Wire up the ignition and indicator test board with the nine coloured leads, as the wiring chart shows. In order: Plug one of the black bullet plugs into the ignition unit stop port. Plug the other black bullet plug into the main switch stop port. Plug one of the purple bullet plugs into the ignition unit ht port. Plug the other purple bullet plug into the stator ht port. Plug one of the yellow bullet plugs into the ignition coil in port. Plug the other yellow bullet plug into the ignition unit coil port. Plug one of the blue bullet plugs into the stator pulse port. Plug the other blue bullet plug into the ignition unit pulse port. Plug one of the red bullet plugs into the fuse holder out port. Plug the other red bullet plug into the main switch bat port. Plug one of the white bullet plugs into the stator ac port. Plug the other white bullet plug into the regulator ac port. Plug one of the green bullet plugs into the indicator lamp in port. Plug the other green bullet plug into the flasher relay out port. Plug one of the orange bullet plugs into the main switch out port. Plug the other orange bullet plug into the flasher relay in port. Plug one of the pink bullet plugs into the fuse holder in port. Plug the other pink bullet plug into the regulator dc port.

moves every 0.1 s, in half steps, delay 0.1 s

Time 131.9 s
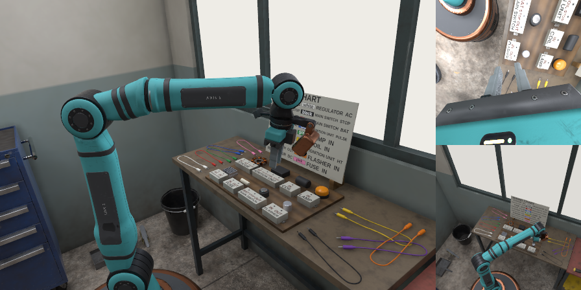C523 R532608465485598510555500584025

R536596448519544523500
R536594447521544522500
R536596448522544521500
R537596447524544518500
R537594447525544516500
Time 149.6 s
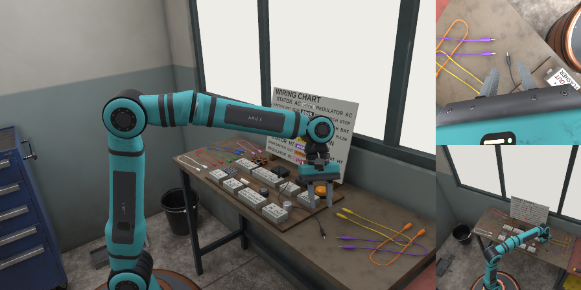C523 R563642450499594466400500501026

R502604482
R500582488
R498560492
R498536496
hold
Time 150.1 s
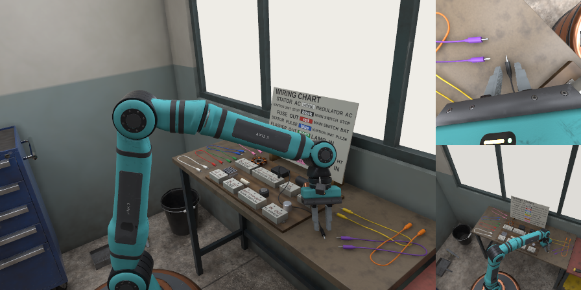C523 R564657447498594465400500504026

hold
R498500500500500500474
hold
hold
hold
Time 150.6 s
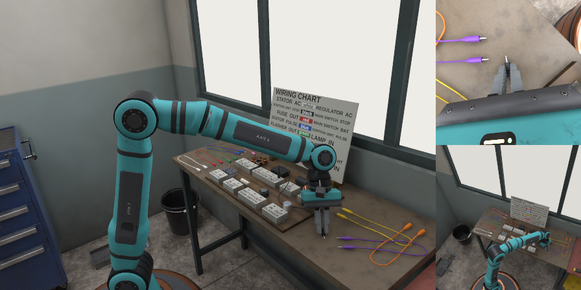C523 R564659447498594465400500504009

R498496498
R498486500
R498472500
R498454506
R498442510
R498450508
hold
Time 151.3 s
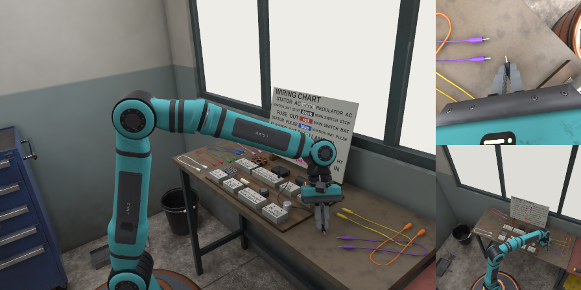C523 R564654448499594465400500504009

hold
R498494500
hold
hold
R485482515512510498500
R471468531526518497500
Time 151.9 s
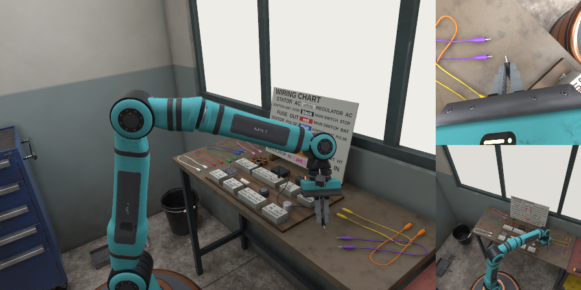C523 R564650449498594465400500504009

R458454544538524496500
R451450550544528495500
R449452551546528493500
R449456553545530492500
R449464554547530490500
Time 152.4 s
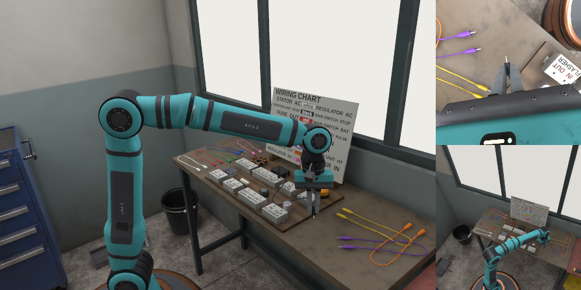C523 R557643457498599488402500519009

R448474554546530488500
R447482553545530484500
R447490553545530482500
R448492552542530481500
R449492552544530481500
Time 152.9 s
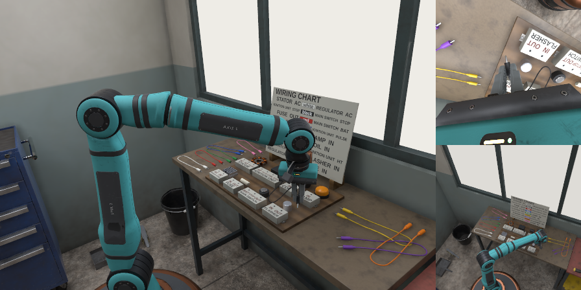C523 R548639466505599513407500536009

R449492553541528480500
R448492554542528477500
R448492552539528475500
R448492550540530473500
R447492552537530472500
